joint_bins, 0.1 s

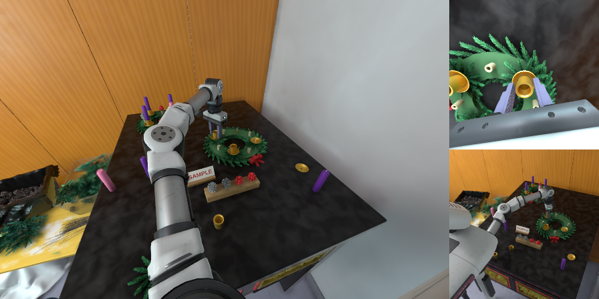R joints -9 106 96 49 74 95 -162, 883 -188 61, 0 0 -100, 85 52 0, 38. Torso joints 667. Base. Head -18 38. Camera 252 -27 471, 75 -25 -62, -31 -95 0

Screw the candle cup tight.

128 128 128 128 128 128 127 60 128 128 128 128 128 128
